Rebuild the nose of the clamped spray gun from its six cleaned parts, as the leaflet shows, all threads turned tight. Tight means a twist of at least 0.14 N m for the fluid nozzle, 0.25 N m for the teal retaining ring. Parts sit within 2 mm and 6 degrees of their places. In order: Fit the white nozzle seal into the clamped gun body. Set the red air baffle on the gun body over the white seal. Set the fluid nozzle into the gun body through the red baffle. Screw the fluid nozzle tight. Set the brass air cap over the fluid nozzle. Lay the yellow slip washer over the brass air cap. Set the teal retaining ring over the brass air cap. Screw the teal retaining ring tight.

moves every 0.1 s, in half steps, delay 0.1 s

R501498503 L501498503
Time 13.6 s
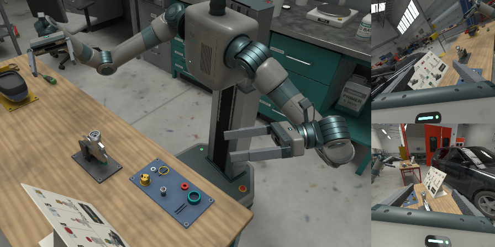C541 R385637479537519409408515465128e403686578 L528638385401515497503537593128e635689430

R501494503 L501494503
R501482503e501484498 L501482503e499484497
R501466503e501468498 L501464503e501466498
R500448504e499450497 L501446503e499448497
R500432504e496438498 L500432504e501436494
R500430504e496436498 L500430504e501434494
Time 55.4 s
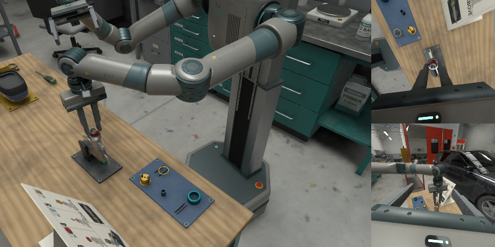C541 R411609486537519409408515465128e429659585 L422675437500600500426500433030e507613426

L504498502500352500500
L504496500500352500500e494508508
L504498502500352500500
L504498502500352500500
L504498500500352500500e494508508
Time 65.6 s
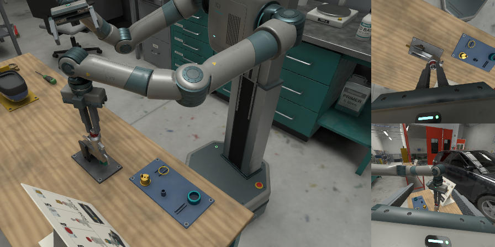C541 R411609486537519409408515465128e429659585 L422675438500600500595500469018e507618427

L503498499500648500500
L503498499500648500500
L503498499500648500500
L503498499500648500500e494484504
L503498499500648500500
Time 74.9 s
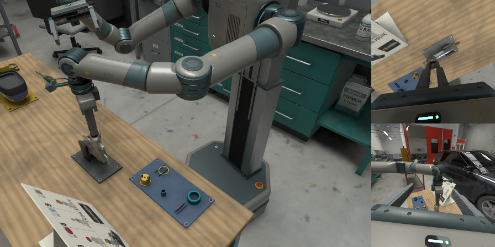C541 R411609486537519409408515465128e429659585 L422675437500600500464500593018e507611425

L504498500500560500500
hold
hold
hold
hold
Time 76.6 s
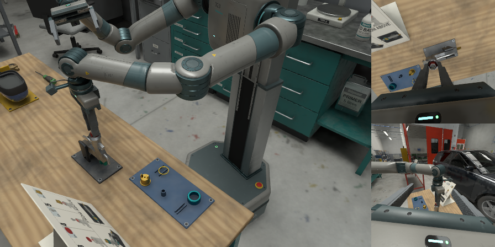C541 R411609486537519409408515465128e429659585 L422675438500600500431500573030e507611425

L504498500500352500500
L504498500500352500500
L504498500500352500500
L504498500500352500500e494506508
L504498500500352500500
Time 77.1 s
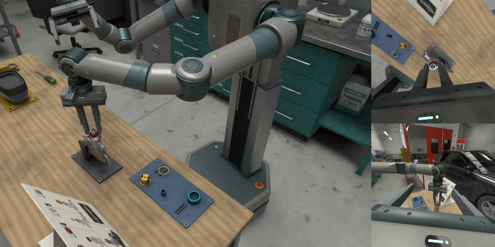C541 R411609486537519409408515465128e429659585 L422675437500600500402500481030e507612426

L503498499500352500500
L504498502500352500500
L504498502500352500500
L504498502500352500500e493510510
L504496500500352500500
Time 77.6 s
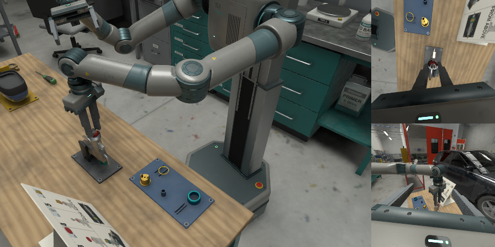C541 R411609486537519409408515465128e429659584 L422675438500600500464500407030e507614426

L504498500500352500500
L504498500499352502500e495510507
L504500502499352502500
L503498499499352502500
L503498499500352500500e496506509
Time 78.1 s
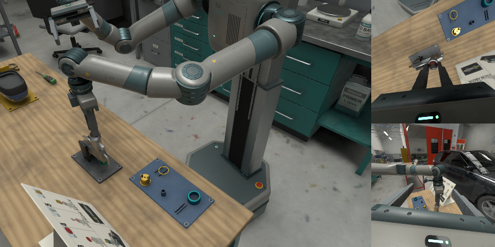C541 R411609486537519409408515465128e429659585 L422675438500600500559500419030e507616426

L503498499500352500500
L504498500500352500500
L504498502500352500500
L504498502502358501500
L504498500500396500500
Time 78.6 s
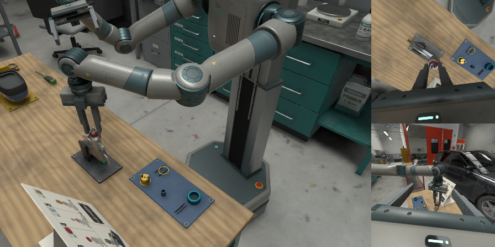C541 R411609486537519409408515465128e429659585 L422675437500600500600500507030e506618427

L504498500499440502500
hold
hold
hold
L503498499500500500494
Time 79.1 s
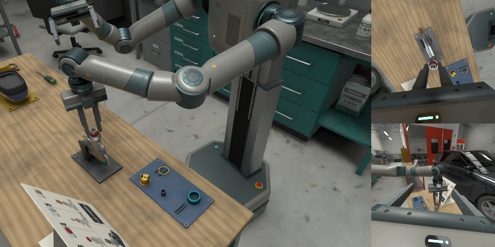C541 R411609486537519409408515465128e429659585 L422675438500600500586500550030e506620428

hold
L504498500500500500494
hold
L504496500500500500494
hold
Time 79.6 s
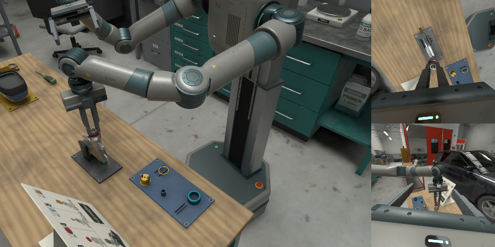C541 R411609486537519409408515465128e429659585 L422675437500600500586500550019e506620428

L504496500500506500500
L504498502500542500500e497488503
L504498502500584500500
L504498502500620500500
L504498500500636500500
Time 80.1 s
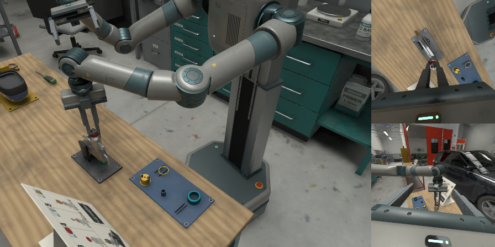C541 R411609486537519409408515465128e429659585 L422675437500600500596500527018e507619427

L504498500501640498500
L504498500501642498500e493486506
L504498500501642498500
L504498500500642500500
L504498500500642500500
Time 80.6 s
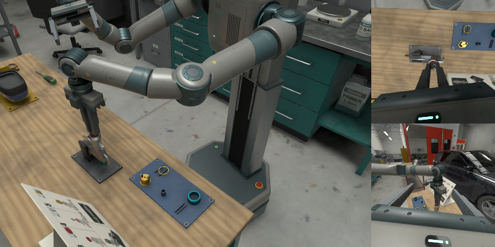C541 R411609486537519409408515465128e429659585 L422675437500600500578500437018e507617427

L504498500500644500500e494488504
L504498500500644500500
L504498500500644500500
L504498500500642500500
L504498500500642500500e491484505
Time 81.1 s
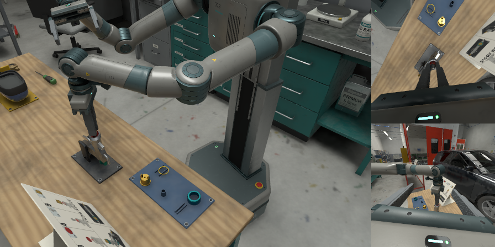C541 R411609486537519409408515465128e429659585 L422675437500600500492500400018e507615426

L504498500500642500500
L504498500500644500500
L504498500500644500500
L504498500500640500500
L504498500500622500500
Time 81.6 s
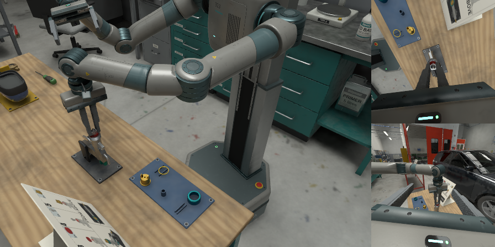C541 R411609486537519409408515465128e429659585 L422675437500600500413500450018e507613425

L504498500500604500500
L504498502500588500500
L504498502500580500500e492492508
L504498502500578500500
L504498500500574500500
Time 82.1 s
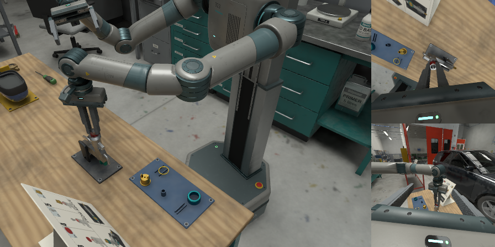C541 R411609486537519409408515465128e429659585 L422675437500600500401500515018e507612425

L504498500500556500500
hold
hold
hold
hold
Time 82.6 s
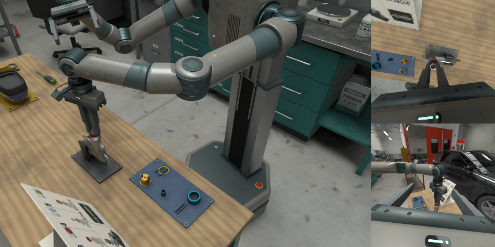C541 R411609486537519409408515465128e429659585 L422675438500600500409500542019e507611425

hold
L504498500500502500514
hold
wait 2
L502496501500476500500
L502496501499432502500
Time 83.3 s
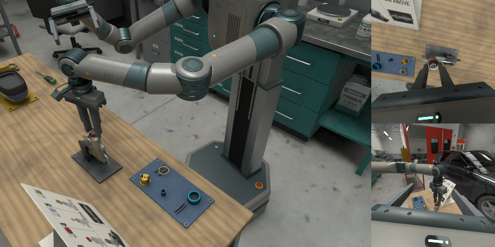C541 R411609486537519409408515465128e429659585 L422675437500600500410500543033e507611425

L503496499499388502500
L504498500500362500500e494508508
L504500500500352500500
L504498500500348500500
L504498500500348500500e494508508
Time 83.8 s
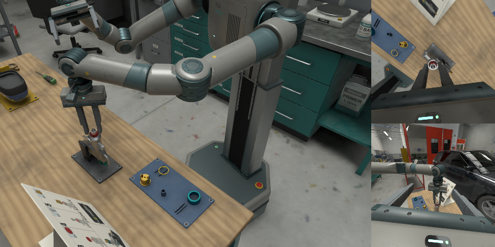C541 R411609486537519409408515465128e429659585 L422675437500600500403500478033e507612426

L504498500500346500500
L504498500500346500500
L504498502500346500500e494506508
L504498502500346500500
L504498502500348500500
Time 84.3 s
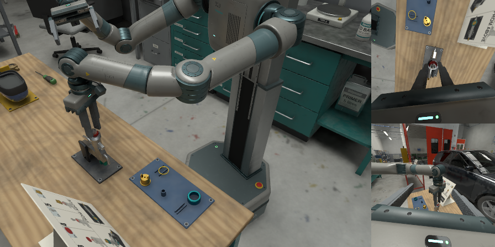C541 R411609486537519409408515465128e429659585 L422675437500600500470500405033e507614426

L504498500500348500500
L504498500500348500500e494506508
L504498500500346500500
L503498499500346500500
L503498499499346502500
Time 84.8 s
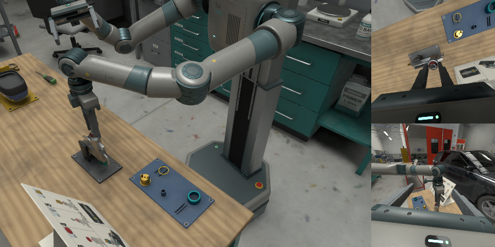C541 R411609486537519409408515465128e429659585 L422675438500600500567500426033e507616426

L502498501499346502500
L504492502499372502500
L504480502500416500500
L509464500504452502500e497482497
L517446496508466501500
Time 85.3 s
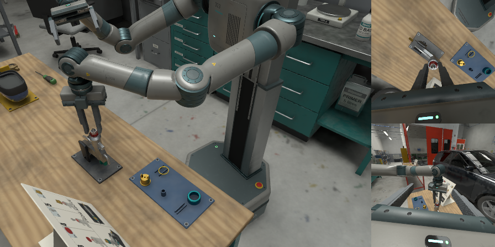C541 R411609486537519409408515465128e429659585 L422675438500600500600500510033e506618427

L533450490514464504500
L550466485517458505500
L563492480519454506516
L571514479519452506500
L571530479520452509500
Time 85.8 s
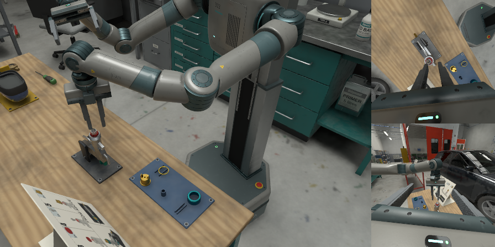C541 R411609486537519409408515465128e429659584 L428667436496600508593501536033e513618419

L568536480519452511500
L563542480519452513500
L562544479517452512500
L559548480517452512500
L557548479516452514500
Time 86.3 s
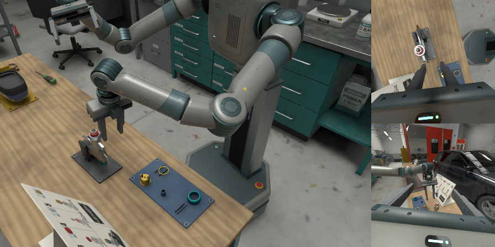C541 R411609486537519409408515465128e429659584 L441674432485597517577501564049e532631407

L555550480515452515500
L553552479512452516500
L548550480511454516500e599550478
L540546483509460515500e586558492
L534540487507464514500e565590520
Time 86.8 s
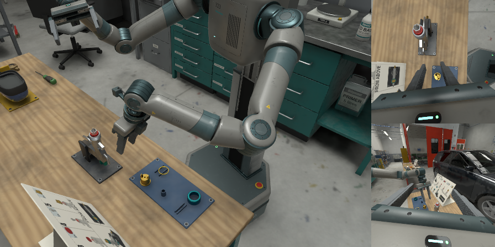C541 R411609486537519409408515465128e429659584 L451685428469593518552500586049e553644400

L532540488507466514500e548640560
L532544486507464514500e539670596
L534550482506462516500e536676616
L537558479504456517500e538668632
L538564478503454519500e538654641
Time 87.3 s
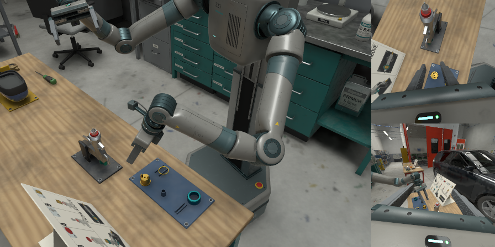C541 R411609486537519409408515465128e429659584 L457693425456589514529500596049e564668411

L533568480501452518500e537636645
L526568481501454518500e530612640
L516558488499466513500e517580615
L510544493e506552581
L505526498499490502500
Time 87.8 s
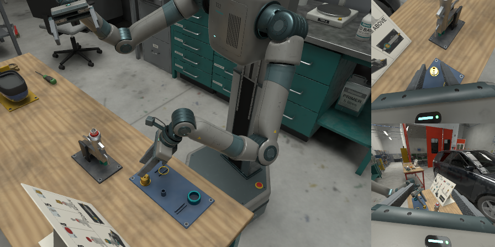C541 R411609486537519409408515465128e429659584 L463706421443582501500499600049e571694437

hold
hold
hold
hold
L502498501
hold
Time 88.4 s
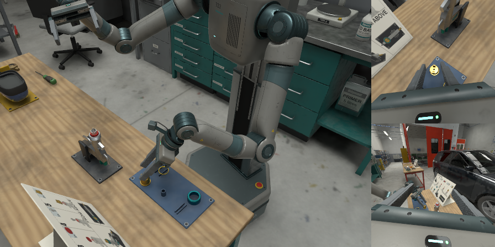C541 R411609486537519409408515465128e429659584 L463709421443582498496500600049e571698443

L500498500
L499498502
hold
L499498502
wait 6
L503510499e500504511
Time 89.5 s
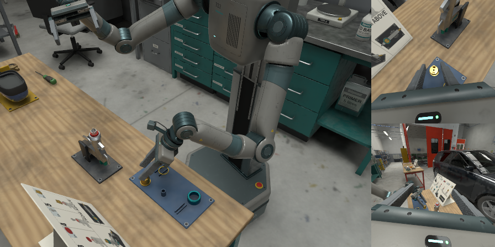C541 R411609486537519409408515465128e429659584 L463709421443582498496500600049e571698443

L503522499e500512524
L504538500e499520543
L504548502e493526556
L503546503e491524555
L502534501e489518545
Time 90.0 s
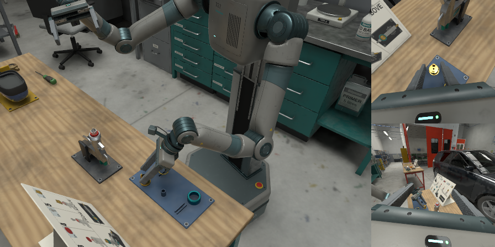C541 R411609486537519409408515465128e429659584 L463715421443582498496500600049e571700448

L502520501e492510529
hold
hold
L502500501499500502480
L502498501
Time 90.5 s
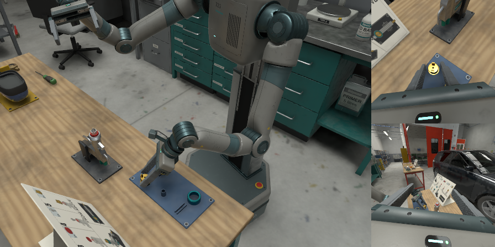C541 R411609486537519409408515465128e429659584 L463719421443582498496500600049e570702454

hold
L502498501500500500500
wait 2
L502488501500500500504e488498503
L502474501e474498508
L497446503500506500500e456492505
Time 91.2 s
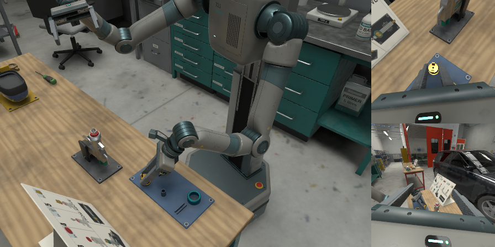C541 R411609486537519409408515465128e429659584 L463718421443582498496500600033e570703455

L491420505500514500500
L480396511500520500500
L469382517500526500500
L453374523500528500500
L441374529500530500500e406428435
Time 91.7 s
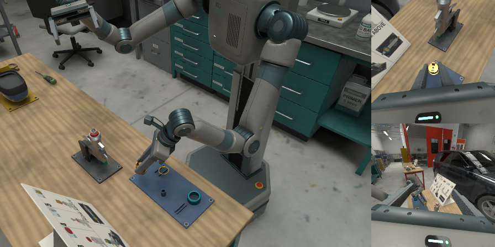C541 R411609486537519409408515465128e429659584 L459702422443582504506500600033e560699452

L431378533500530500500e404420436
L426382535500530500500
L420388537500532500500
L415392539500532500500
L408398540499530502500
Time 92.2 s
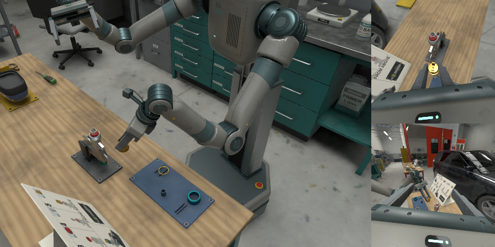C541 R411609486537519409408515465128e429659584 L444679429445582516527500596033e541684441

L405404541499530502500
L408418540499526502500
L414436537499524502500
L430464530499520502500
L448490523501516503500
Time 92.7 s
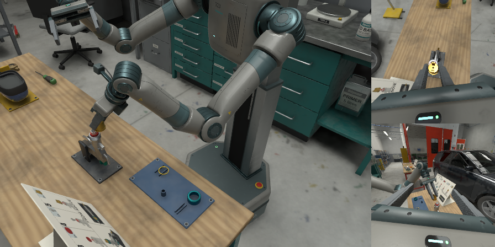C541 R411609486537519409408515465128e429659585 L426663436449582526545500589033e521666439

L470510513
L488518508
L497514503
L502508501
hold
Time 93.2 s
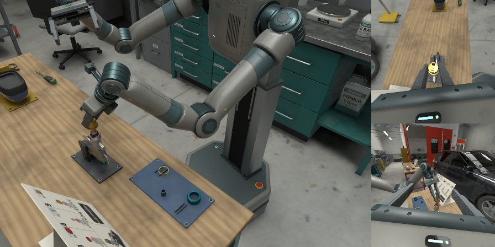C541 R411609486537519409408515465128e429659585 L420664439450582529550500587033e517662440

hold
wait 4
L505496498
hold
hold
hold
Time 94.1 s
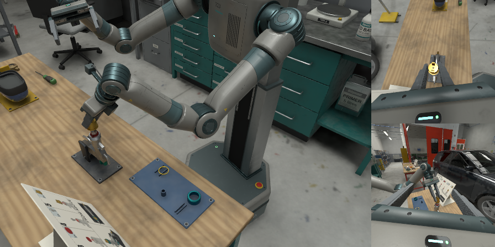C541 R411609486537519409408515465128e429659585 L420665438450582529550500587033e517663440

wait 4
L504508502
L504518502
L504530502
L502534501
L503532499500500500500
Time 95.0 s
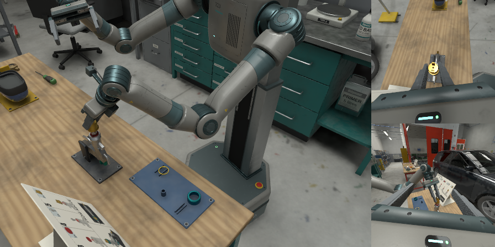C541 R411609486537519409408515465128e429659585 L421667439450582529550500587033e518664441

L503524499
L504518500
L504514500
hold
hold
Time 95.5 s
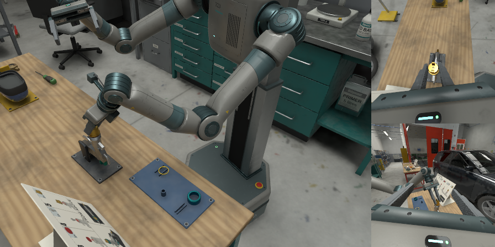C541 R411609486537519409408515465128e429659585 L421673439450582529550500587033e520667442

L502500501
hold
hold
L502500501500500500513
hold
hold
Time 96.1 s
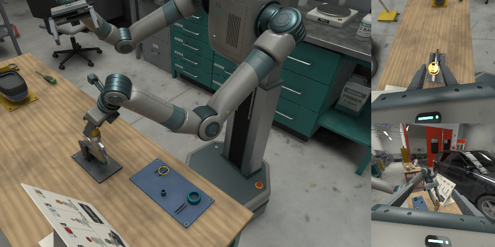C541 R411609486537519409408515465128e429659585 L421673439450582529550500587046e520667442

hold
L504490500e500492491
L504480500
L505464498
L510446498500498500500
L526446496500494500500
